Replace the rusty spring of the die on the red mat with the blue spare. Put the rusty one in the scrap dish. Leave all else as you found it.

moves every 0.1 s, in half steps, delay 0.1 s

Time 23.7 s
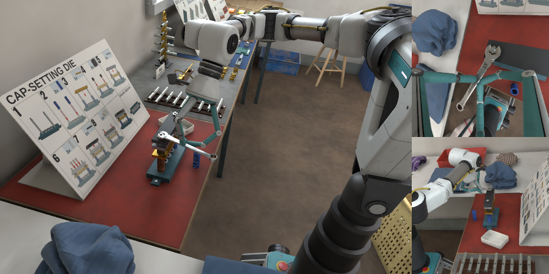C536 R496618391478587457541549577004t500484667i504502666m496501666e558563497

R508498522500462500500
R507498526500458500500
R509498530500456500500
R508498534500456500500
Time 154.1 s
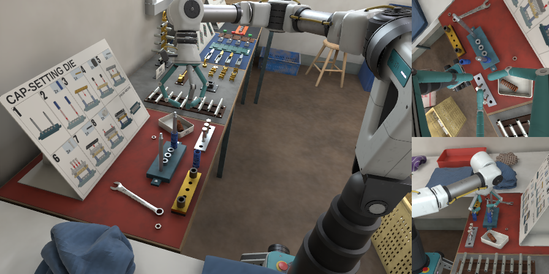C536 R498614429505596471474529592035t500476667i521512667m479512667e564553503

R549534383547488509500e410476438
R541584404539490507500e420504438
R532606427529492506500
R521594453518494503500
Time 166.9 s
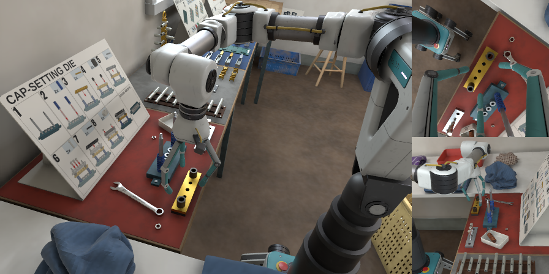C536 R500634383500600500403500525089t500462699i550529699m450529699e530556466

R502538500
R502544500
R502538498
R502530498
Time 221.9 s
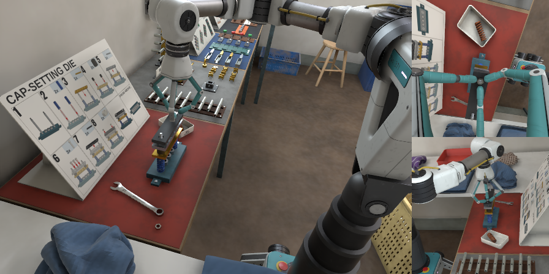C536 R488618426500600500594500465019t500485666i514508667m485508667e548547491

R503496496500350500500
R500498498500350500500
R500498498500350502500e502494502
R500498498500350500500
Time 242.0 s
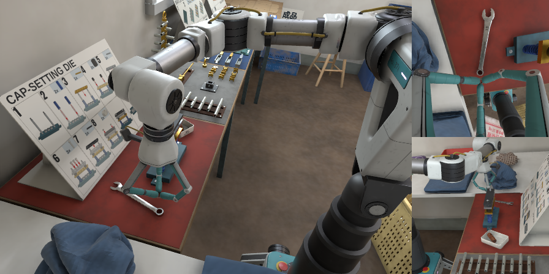C536 R484634368500600500568500574006t500492666i510505667m491505667e522553448

R497442550500364498500
R497442550500364498500
R497442550500364498500
R497442550500364500500
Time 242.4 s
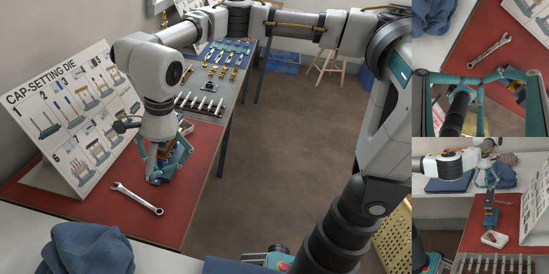C536 R483624378500600500486500599006t500492666i510505667m491505667e524548455

R497442550500364500500
R497442550500364500500
R495448550500364500500
R497456548500364500500
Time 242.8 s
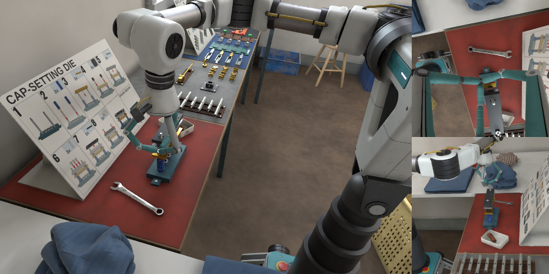C536 R482616385500600499427500568006t500492666i510505667m491505667e527543462

R497468550500364498500
R497478550500366500500
R495488548502370500500e518492532
R498494544502378500500e518494532
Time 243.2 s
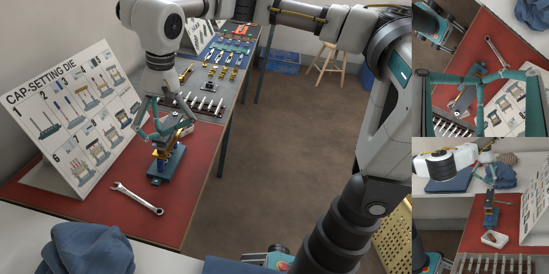C536 R482612394500600499400500498006t500492666i510505667m491505667e530541469

R498500532502406500500
R500508520500438500500
R500510510500466500500
R502508502500482500500
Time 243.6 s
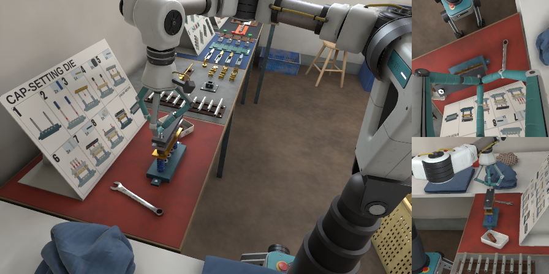C536 R481612399500600500411500455006t500492666i510505667m491505667e532541472

hold
R500500498
hold
hold
hold
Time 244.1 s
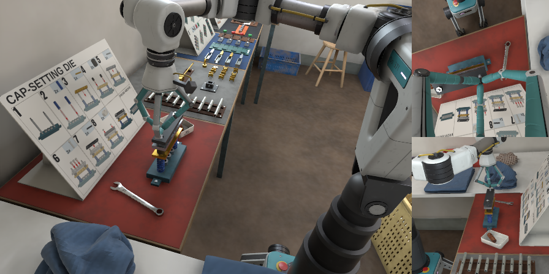C536 R481613399500600500412500452006t500492666i510505667m491505667e532542472

hold
R502498498500498500500
hold
Ri492497496m506496497
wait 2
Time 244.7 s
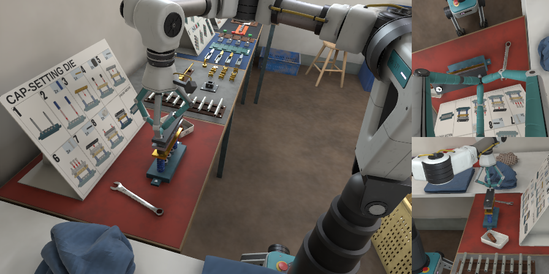C536 R481613399500600500413500451006t500492666i510505667m491505667e532542472

R500506498
R502512498
R502516498
R502514498
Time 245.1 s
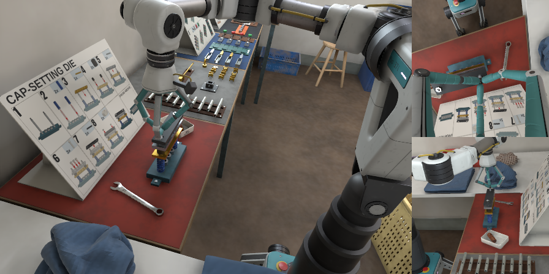C536 R481615399500600500413500451006t500492666i510505667m491505667e532542472

R502510498
hold
hold
hold
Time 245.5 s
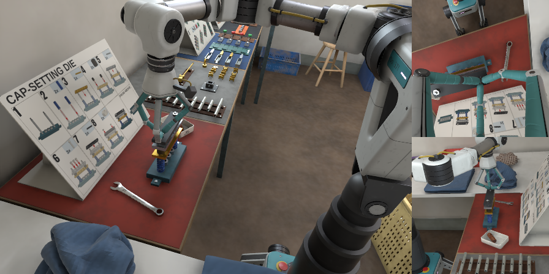C536 R481616399500600500413500451006t500493666i510505667m491505667e532543472

hold
R501498496500548500500
R501500496500598500500
R501500496500636500500
R500500498500648500500
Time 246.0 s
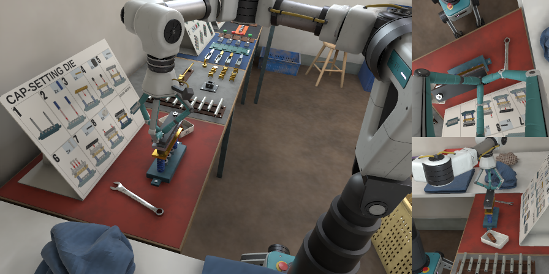C536 R481616399500600500402500481006t500493666i510505667m491505667e532543472

R500500498500650500500
R500500498500652500500
R500500498500652500500e500496500
R500498498500652500500
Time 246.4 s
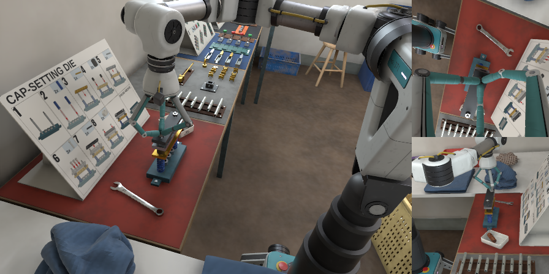C536 R481616399500600500422500562006t500493666i510505667m491505667e532544472

R502498498500652500500
R502500498500652500500
R502500498500652500500
R502500498500652500500
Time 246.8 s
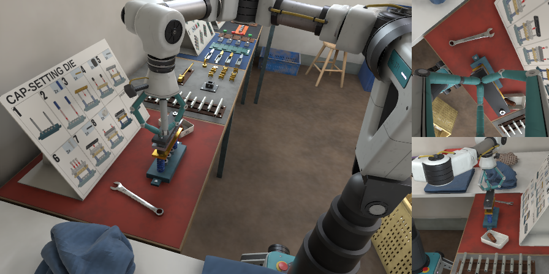C536 R481616399500600500497500600006t500493666i510505667m491505667e532543472

R502500498500652498500
R502500498500652498500
R502500498500652500500
R502500498500652500500
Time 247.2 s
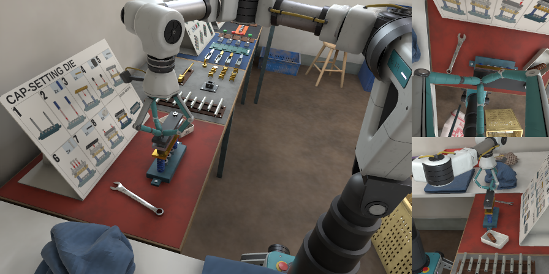C536 R481616399500600500575500566006t500492666i509505667m491505667e532543472

R502500498500652500500e500496500
R502500498500652500500
R502500498500652500500
R502500498500652500500
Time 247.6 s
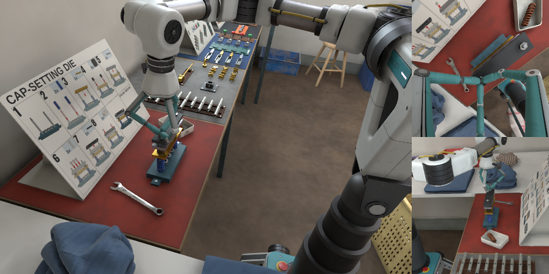C536 R481616399500600500599500485006t500492666i509505667m491505667e532543472

R502500498500652500500
R503500496500650500500
R503500496500650500500
R503498496500644500500
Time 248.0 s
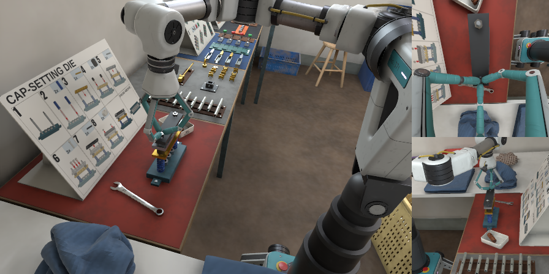C536 R481617399500600500552500415006t500492666i509505667m491505667e532543472

R503498496500604498500
hold
R503498496500520500500
hold
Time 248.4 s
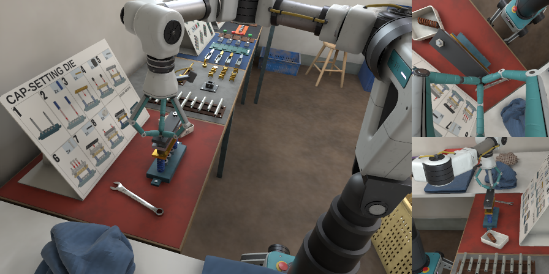C536 R481617399501600500499500400006t500492666i509505667m491505667e532543472

hold
hold
R503498496500496500500t500502499i496498498m503498499
R503498496500484500500t500501500i499500500m501500500
R503500496500444500500t500499500i501501500m499501500
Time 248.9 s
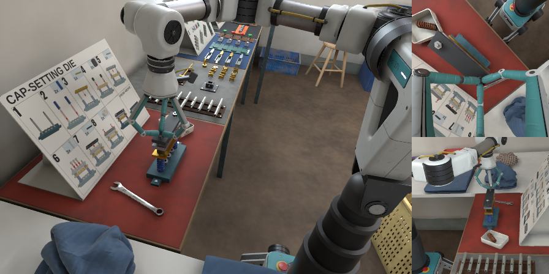C536 R481617399500600500499500400006t500492666i509505667m490505667e532543472

R503500496500400500500t500498500i502501500m498501500
R500500498500368500500t500497500i503501500m498501500e500496500
R500500498500354500500t500497500i503501500m497502500
R500498498500350502500t500493501i503502500m497502500
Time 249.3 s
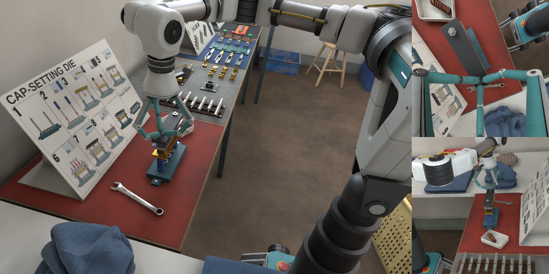C536 R481617399500600500552500414011t500490666i512506667m488506668e532543472

R500498498500350502500
R500498498500350502500
R500498498502350500500
R502498498502350500500
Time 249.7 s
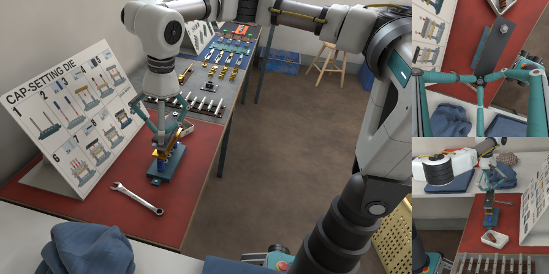C536 R481617399500600500599500484020t500483667i514508667m486508668e532543472

R503498496500350500500
R503498496500348500500
R502498498500348500500
R500498498500350500500
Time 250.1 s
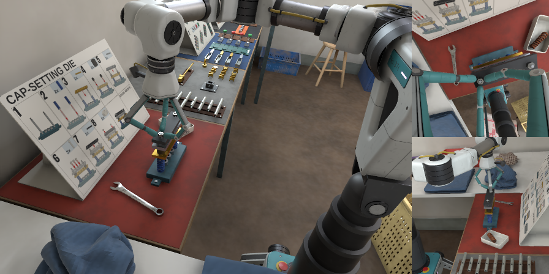C536 R481617399500600500576500565020t500483667i514508667m486508668e532543472

R502498498500350500500
R500500498500350500500
R500500498500348500500
R500498498500350500500e502498502
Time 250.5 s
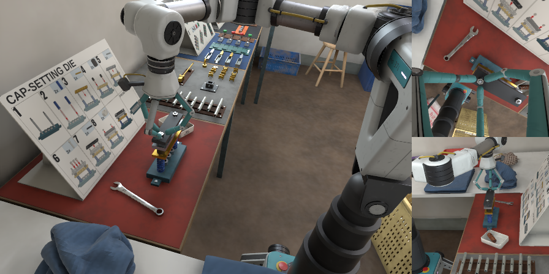C536 R481617399500600500500500600020t500483667i514508667m486508668e532544472

R503498496500350500500
R503498496500350500500
R502498498500348500500
R500498498500348500500
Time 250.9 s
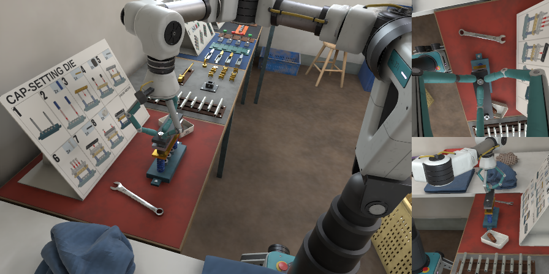C536 R481617399500600500417500556020t500483667i514508667m486508668e532543472

R500498498500350500500
R502498498500350500500
R502498498500358500500
R502498498500398500500
